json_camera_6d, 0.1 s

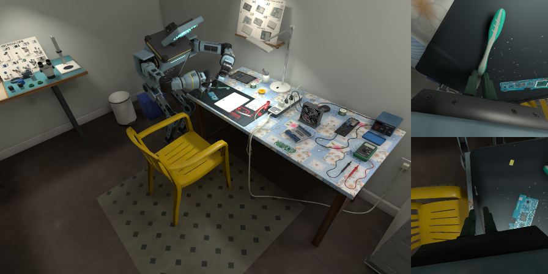R -33 -334 1871, -25 51 82, 66 -52 53, 18. L 100 -430 1997, -32 64 70, -23 67 -71, 12. Base. Camera 1035, -6 -74 -66
{"right": {"position": [-0.033, -0.334, 1.871], "rotation": [-0.704, -0.679, 0.208, 0.664, -0.524, 0.534], "gripper": 0.018}, "left": {"position": [0.100, -0.430, 1.997], "rotation": [0.919, 0.388, 0.067, -0.229, 0.666, -0.710], "gripper": 0.012}, "base": [0.000, 0.000, 0.000]}

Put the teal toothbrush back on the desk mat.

{"right": {"position": [-0.033, -0.335, 1.871], "rotation": [-0.704, -0.679, 0.208, 0.664, -0.524, 0.534], "gripper": 0.018}, "left": {"position": [0.100, -0.430, 1.997], "rotation": [0.920, 0.387, 0.067, -0.228, 0.666, -0.710], "gripper": 0.000}, "base": [0.000, 0.000, 0.000]}
